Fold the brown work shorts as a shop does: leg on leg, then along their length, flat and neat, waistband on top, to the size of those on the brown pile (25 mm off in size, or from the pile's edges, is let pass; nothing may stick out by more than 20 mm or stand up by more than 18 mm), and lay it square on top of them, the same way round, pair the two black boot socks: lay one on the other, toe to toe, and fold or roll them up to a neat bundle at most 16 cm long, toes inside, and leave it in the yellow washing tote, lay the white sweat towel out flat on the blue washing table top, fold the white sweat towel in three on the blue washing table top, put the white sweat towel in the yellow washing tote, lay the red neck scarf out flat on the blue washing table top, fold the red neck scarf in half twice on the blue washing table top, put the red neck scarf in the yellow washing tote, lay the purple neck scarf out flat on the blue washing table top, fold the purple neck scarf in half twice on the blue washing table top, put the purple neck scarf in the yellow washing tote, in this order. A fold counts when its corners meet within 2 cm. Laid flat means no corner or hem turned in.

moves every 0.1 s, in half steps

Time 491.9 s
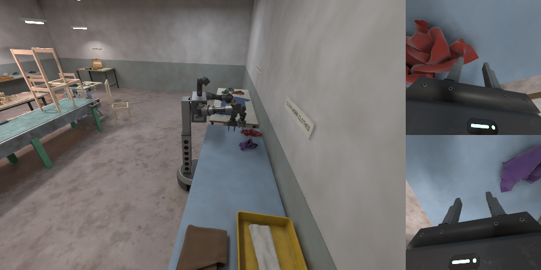C531 R590740689499600499600501502056e585647634 L641780782500600499426500567044e592677804

hold
hold
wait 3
L500498500
hold
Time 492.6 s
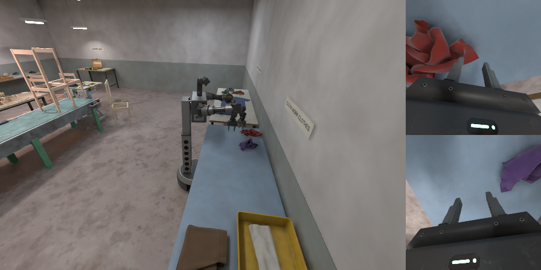C531 R590740689499600499600501502056e585647634 L641780782500600499426501567044e592678805

hold
hold
L498520502502496500495
L497542507500494500494
L499552504500494500500
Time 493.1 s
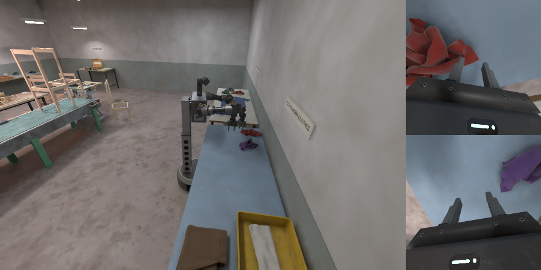C531 R590740689499600499600501502056e585647634 L641784782500600500424500565038e592681804

L502548500
L503530495500500500500
hold
L500500500
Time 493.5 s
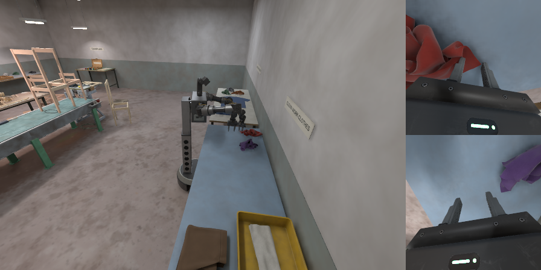C531 R590740689499600499600501502056e585647634 L642790782500600500423500564038e591687800

hold
hold
hold
L500502500
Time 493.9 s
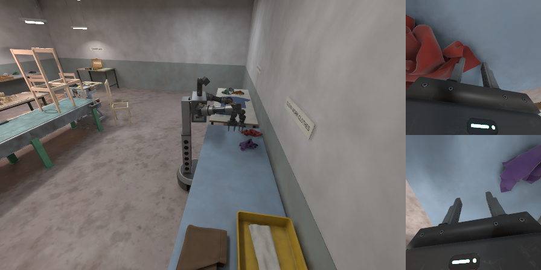C531 R590740689499600499600501502056e585647634 L642790782500600500423500564038e591687800

L500506500
L500508500
L500506500
L500506500
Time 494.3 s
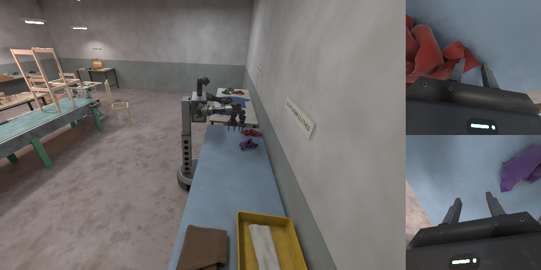C531 R590740689499600499600501502056e585647634 L642791782500600500423500564038e591688800

L498508500
L498508498
L500508500
hold
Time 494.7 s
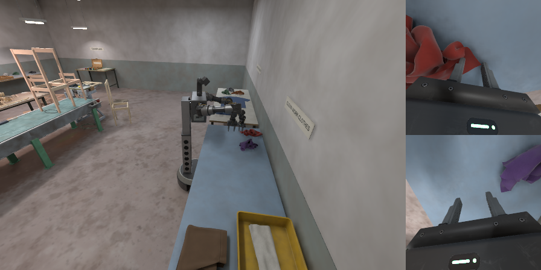C531 R590740689499600499600501502056e585647634 L642792782500600500423501564038e590689800

L498508500
hold
hold
L498508500502500502496
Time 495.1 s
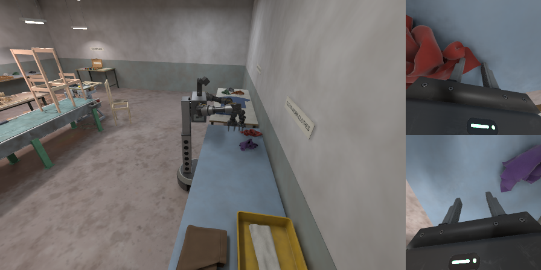C531 R590740689499600499600501502056e585647634 L642792782501600499423501564038e590688800

hold
hold
hold
hold
hold
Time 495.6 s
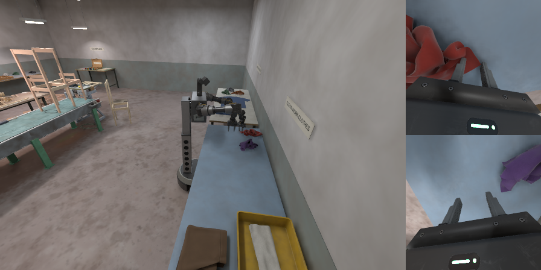C531 R590740689499600499600501502056e585647634 L642792782501600500423501564034e590689799

L498506500500500502497
L498506500500500502509
L496508501500500502497
hold
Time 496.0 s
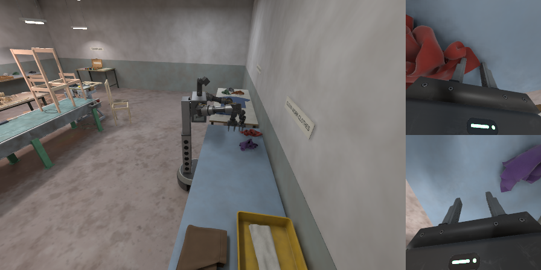C531 R590740689499600499600501502056e585647634 L642792782500600499423501564033e590689799

hold
hold
L496506503502500500496
L496508503
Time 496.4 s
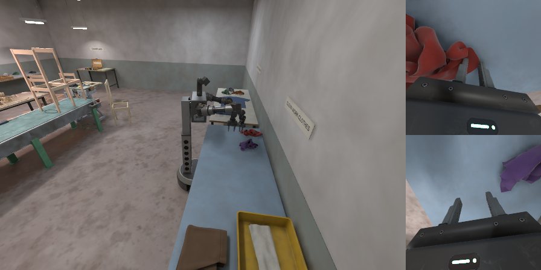C531 R590740689499600499600501502056e585647634 L642792782501600499423501564025e590688800

L496508503502500502497
hold
L496508503500500502497
hold
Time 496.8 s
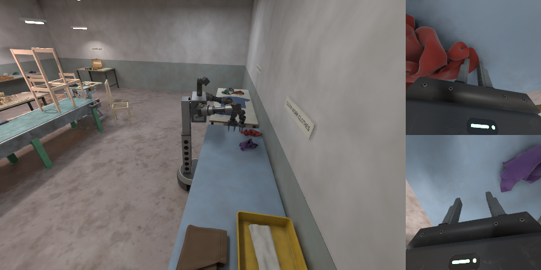C531 R590740689499600499600501502056e585647634 L642792782501600499423501564020e590688800

L496508503502500502495
hold
L496506503502500502495
hold
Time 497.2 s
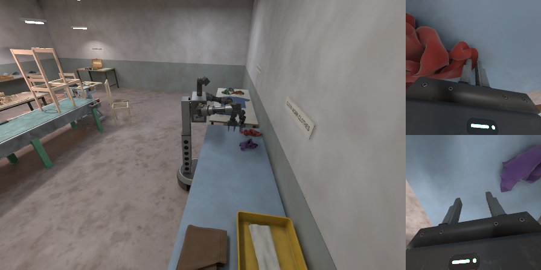C531 R590740689499600499600501502056e585647634 L642792782501600500423501564011e590689799

L496508503500500502497
hold
hold
hold
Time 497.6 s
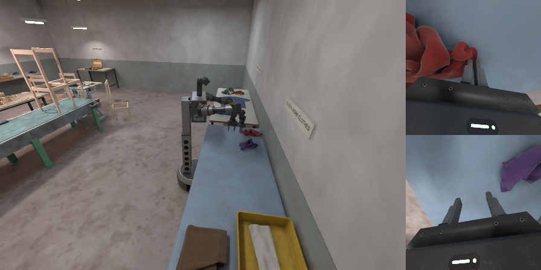C531 R590740689499600499600501502056e585647634 L642792782500600499423501564006e590689799

L496508503502500502495
hold
hold
L496508503500500500500
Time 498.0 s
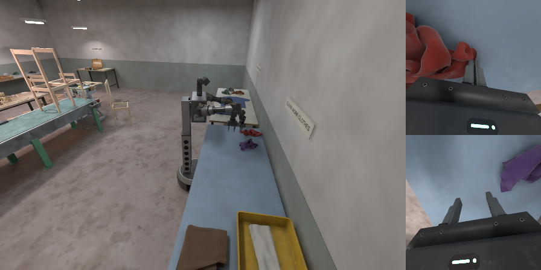C531 R590740689499600499600501502056e585647634 L642792782500600500423500564002e590689799

hold
hold
L496502503
L496496503
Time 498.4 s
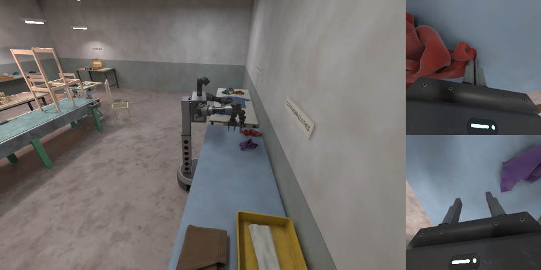C531 R590740689499600499600501502056e585647634 L642792782500600500423500564002e591688800

L498482500502498502500
L500464500
L502446500500496500500
L500436500498494498500
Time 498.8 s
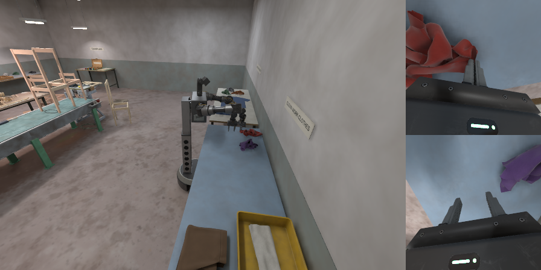C531 R590740689499600499600501502056e585647634 L642784782500600500422500562002e591683802

L502424500497490494500
L502414500497490494500
L504406497497488492500
L502406498497488492500
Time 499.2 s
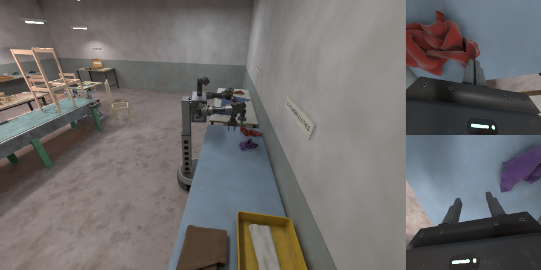C531 R590740689499600499600501502056e585647634 L642766782506600498417506556002e592669811

L502404498497488492500
L502402500495490493500
L504402499494490491500
L502404502494490491500
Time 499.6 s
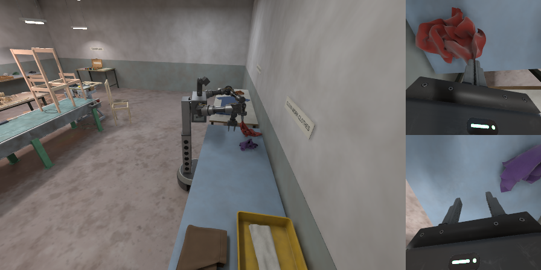C531 R590740689499600499600501502056e585647634 L643746782513599496414513550002e589654819

L496406503494490489500
L491406506492490485500
L485406508491492483500
L478406514491492483500
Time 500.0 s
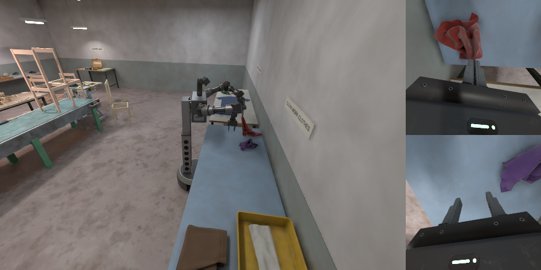C531 R590740689499600499600501502056e585647634 L641726783524597491413525543002e584642829

L472410517492492485500
L468412517492492485500
L468412517492494485500
L466414518492494485500
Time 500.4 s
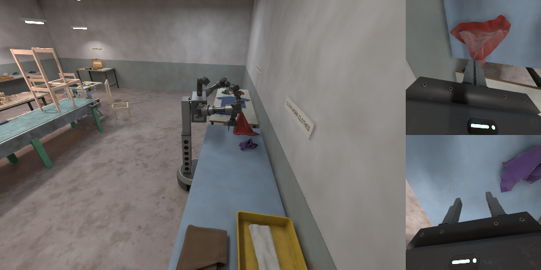C531 R590740689499600499600501502056e585647634 L635707787535593487415538536002e575633842

L468412517492492485500
L470412515492492485500
L473410510493494483500
L477406506493496481500
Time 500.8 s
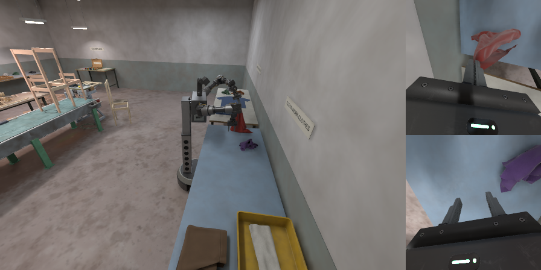C531 R590740689499600499600501502056e585647634 L628689790547587484418550530002e564625851

L478404503491498479500e448464531
L479404505490498477500e446466529
L481404505492500477500
L480402503492500477500
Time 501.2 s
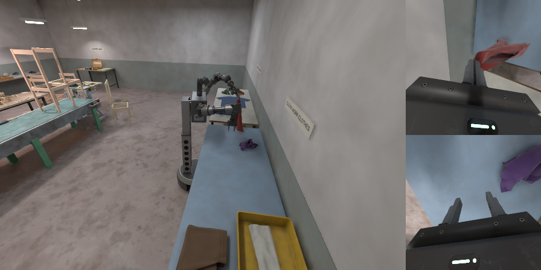C531 R590740689499600499600501502056e585647634 L624669791560577479427564525002e554618857

L482402503492500475500
L482402501492500475500
L484402501492500475500
L484402501492500477500e457478513
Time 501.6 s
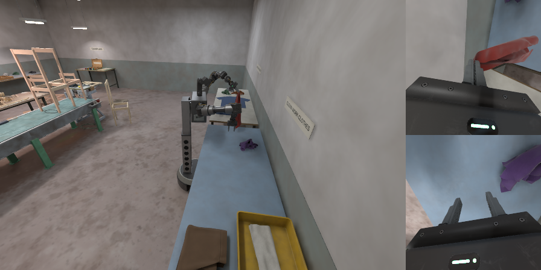C531 R590740689499600499600501502056e585647634 L621648791573564475440577521002e545615862

L484402501492500477500e457478511
L484406499492500477500e463482510
L485416496493500479500e471488507
L489428498493500483500e477490506
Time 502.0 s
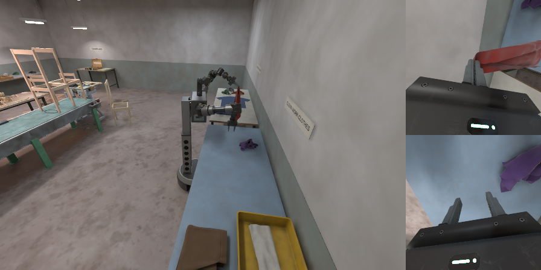C531 R590740689499600499600501502056e585647634 L617630791582551472452586517002e537611864

L491440497496500485500
L494454499496500488500
L496470499497500492500
L498480498497500494500
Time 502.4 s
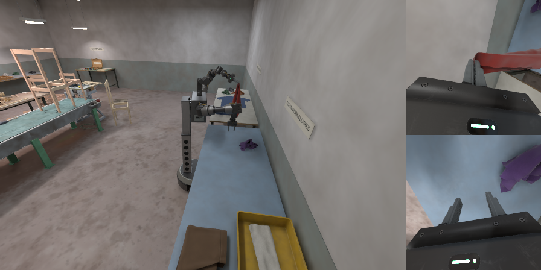C531 R590740689499600499600501502056e585647634 L616621791585544471459590514002e534609864

hold
hold
hold
hold
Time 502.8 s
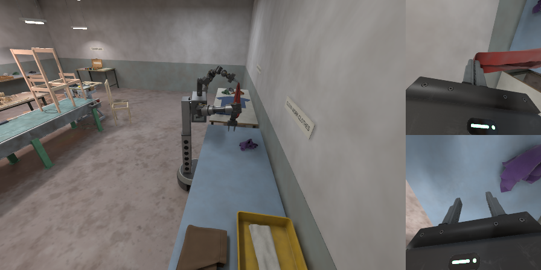C531 R590740689499600499600501502056e585647634 L616621791585543470459590514002e534609864

hold
hold
hold
hold
